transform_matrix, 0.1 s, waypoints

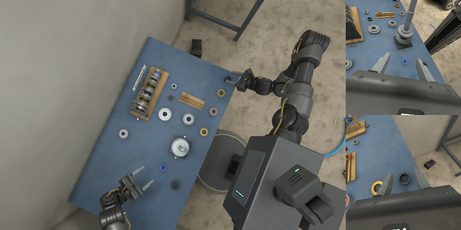R 302 -477 54, 75 -14 -65, -18 -98 0, 54. L 512 202 208, -38 -66 -64, -87 50 0, 69. Camera 467 -16 1231, 5 -10 -99, -91 -41 0
right matrix: 0.639 -0.184 0.747 0.302 -0.120 -0.983 -0.140 -0.477 0.760 -0.001 -0.650 0.054; gripper: 0.054
left matrix: -0.317 -0.868 -0.383 0.512 -0.560 0.497 -0.662 0.202 0.765 0.004 -0.644 0.208; gripper: 0.069

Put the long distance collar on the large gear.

right matrix: 0.634 -0.169 0.755 0.304 -0.106 -0.986 -0.131 -0.476 0.766 0.003 -0.643 0.054
left matrix: -0.315 -0.870 -0.379 0.513 -0.559 0.493 -0.667 0.202 0.767 0.002 -0.642 0.207
